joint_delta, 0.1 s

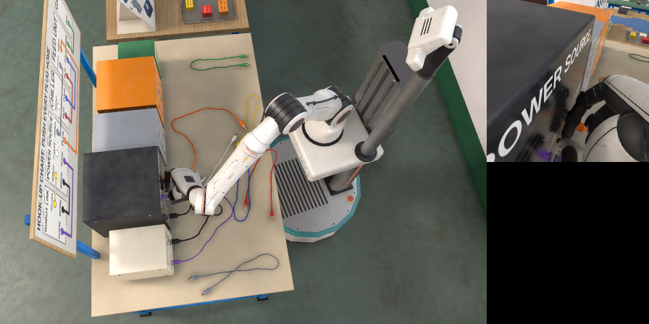R joints -19 42 93 142 -68 3, 728 39 109, 45 -7 -89, -15 -99 1, 1, tips 20 52 154, 30 83 159, 9 64 89, -14 61 80, -31 59 72. Torso joints 584. Base. Camera 660 605 1683, -15 -35 -93, -94 33 3

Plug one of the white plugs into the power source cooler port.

R499501498501500496502t500498500i500502499m500499500r499501499l500500500 B500500500
